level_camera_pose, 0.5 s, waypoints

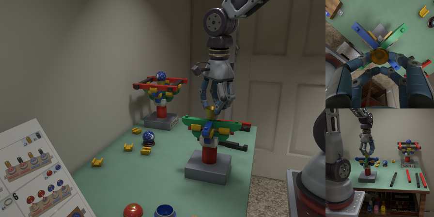R 163 260 780, 0 100 1, -46 0 89, 34, tips 18 -25 146, 18 25 146, -18 6 141, -18 -6 141. Base. Camera 1263, -1 32 95, 100 2 0
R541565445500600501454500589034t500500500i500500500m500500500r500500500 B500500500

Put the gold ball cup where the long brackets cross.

R541565445500600501447500585019t500518494i500475491m500496498r500504498
